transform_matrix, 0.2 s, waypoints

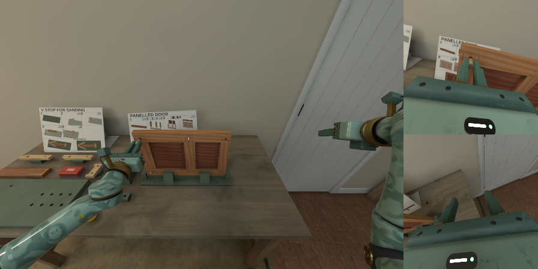R 489 -442 381, 77 -16 -62, -21 -98 0, 62. L 544 265 291, 100 0 0, 0 -100 -1, 12. Base. Head 0 36. Camera 127 0 645, 81 0 -59, 0 -100 0
right matrix: 0.607 -0.209 0.767 0.489 -0.133 -0.978 -0.162 -0.442 0.784 -0.003 -0.621 0.381; gripper: 0.062
left matrix: 0.003 -0.002 1.000 0.544 -0.006 -1.000 -0.002 0.265 1.000 -0.006 -0.003 0.291; gripper: 0.012
base: 0.000 0.000 0.000
head: 0.000 0.629

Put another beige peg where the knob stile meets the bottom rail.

left matrix: 0.012 -0.001 1.000 0.555 0.002 -1.000 -0.001 0.266 1.000 0.002 -0.012 0.290; gripper: 0.000
